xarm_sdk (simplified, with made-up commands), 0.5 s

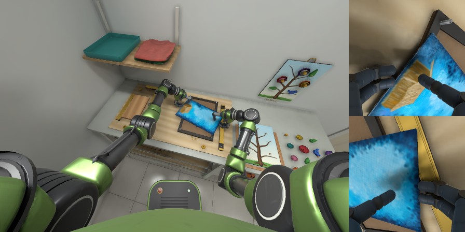R 543 -303 830, 19 28 -94, -53 -78 -33, 36, tips 0 -27 130, 12 26 131, -12 26 131. L 707 -80 829, 0 -34 -94, 0 -94 34, 36, tips 0 27 129, 12 -26 131, -12 -26 131. Base. Head 0 55. Camera 107 -1 1538, 57 0 -82, 0 -100 0
right.set_servo_cartesian([543.1, -302.6, 830.0, -160.4, 0.0, -34.4])
right.set_gripper_position(244)
right.move_thumb(0.0, -27.1, 129.6)
right.move_index(11.5, 26.3, 130.5)
right.move_middle(-11.5, 26.2, 130.9)
left.set_servo_cartesian([707.0, -80.3, 829.3, 160.3, -0.1, 0.0])
left.set_gripper_position(240)
left.move_thumb(0.0, 26.9, 129.2)
left.move_index(11.5, -25.7, 130.7)
left.move_middle(-11.5, -25.9, 131.0)
base.move(0.0, 0.0, 0.0)
head.move(0.1, 55.1)

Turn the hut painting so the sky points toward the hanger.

right.set_servo_cartesian([536.6, -311.5, 837.4, -160.3, 0.0, -34.5])
right.set_gripper_position(229)
right.move_thumb(0.0, -26.8, 129.7)
right.move_index(11.5, 25.4, 130.8)
right.move_middle(-11.5, 23.6, 129.7)
left.set_servo_cartesian([713.2, -73.0, 837.3, 160.2, 0.0, 0.2])
left.set_gripper_position(224)
left.move_thumb(0.0, 27.2, 129.3)
left.move_index(11.5, -25.9, 130.6)
left.move_middle(-11.5, -20.7, 129.3)
head.move(0.1, 55.0)
